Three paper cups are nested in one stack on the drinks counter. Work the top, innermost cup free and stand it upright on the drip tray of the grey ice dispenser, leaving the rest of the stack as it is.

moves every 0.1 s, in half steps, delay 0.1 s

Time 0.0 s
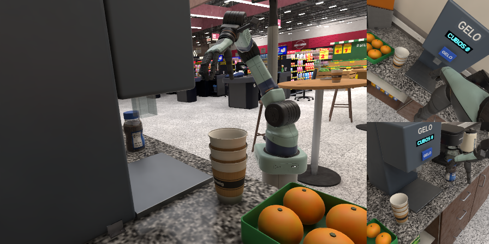C514 R531506440499599487425491435095t515488623i521606624m504606625r487607622l472604602e589481552

hold
Re490506502
Re475514508
Re460522512
R499502496500502500500e459520508
R500506484496508499500e479506499
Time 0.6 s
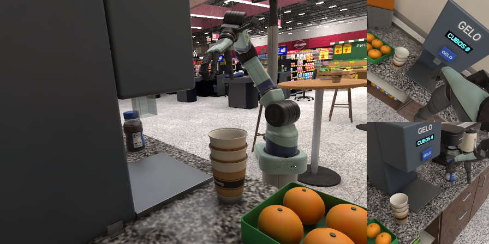C514 R531506440499599487425491435095t515488623i521606624m504606625r487607622l472604602e583484554

R501512469489516498500e505488486
R503520452483528498500e528470473
R505524441481534498500
R506526437479538499500
R506526439477540497500
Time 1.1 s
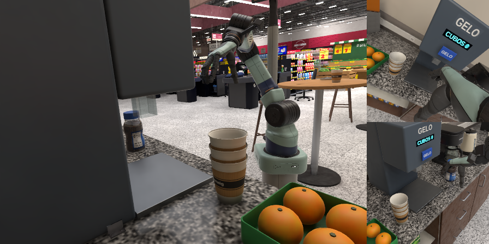C514 R532509430497597476413486452095t515488623i521606624m504606625r487607622l472604602e588478547

R506524441477540497500e554456440
R506524441477540497500e543460438
R505522443477540497500e540464435
R505522443477540497500
R505522445477540499500
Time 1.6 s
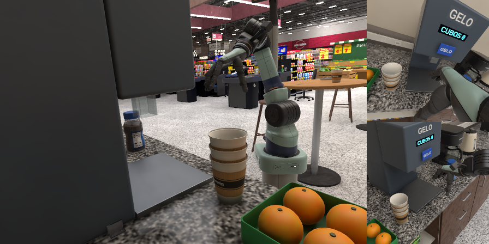C514 R533514418491593463404482480095t515488623i521606624m504606625r487607622l472604602e597471537

R505524445477540499500
R505524445477538497500
R505524445477538497500
R505524445477540497500
R505524443477540497500
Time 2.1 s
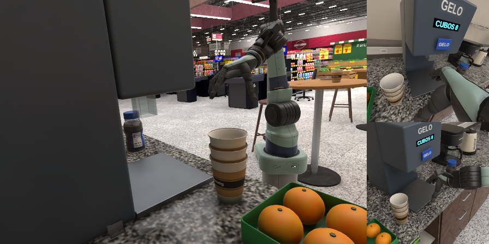C514 R534519405479585451402484514095t515488623i521606624m504606625r487607622l472604602e608463515

R503524442477540497500
R502524440477540497500
R504528437477540497500
R502528438477538497500
R496526441479534499500e539514394
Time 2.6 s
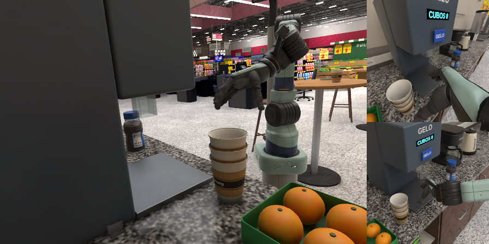C514 R534524393467577446410490542095t515488623i521606624m504606625r487607622l472604602e614462498

R494522450484530500500
R494516465487522499500
R494510477492514500500
hold
hold
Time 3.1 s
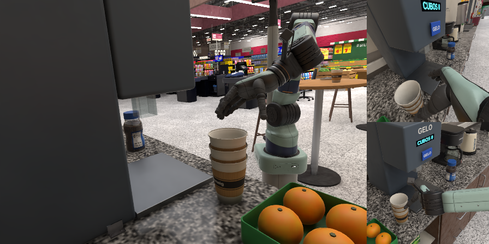C514 R532528384457572445419496559095t515488623i521606624m504606625r487607622l472604602e621465478

hold
hold
R489510488
R475520473
R460530454
R452534446
